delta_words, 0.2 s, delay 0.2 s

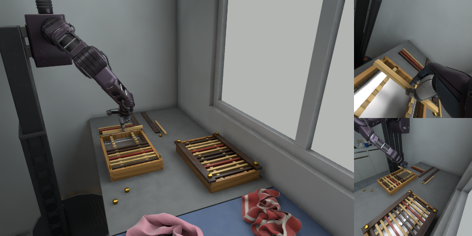R -269 504 1095, -2 100 5, -36 -5 93, 0, tips 12 30 105, 13 49 105, 6 37 55, -8 34 50, -17 32 46. Base. Camera 614, 0 38 92, 100 1 0

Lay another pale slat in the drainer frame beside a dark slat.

R right 20 down 29 near 45 tipnear 1t502512496i502488495m500500500r500500500l500500500 B500500500
